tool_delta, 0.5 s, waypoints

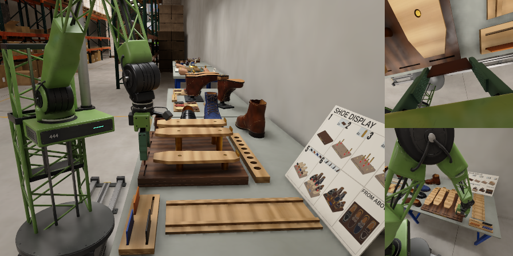R -151 346 881, 0 100 7, 6 7 -100, 89. Base. Camera 467, 0 29 96, 100 -1 0

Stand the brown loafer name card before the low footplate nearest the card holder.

R494470545502499499496 B500500500
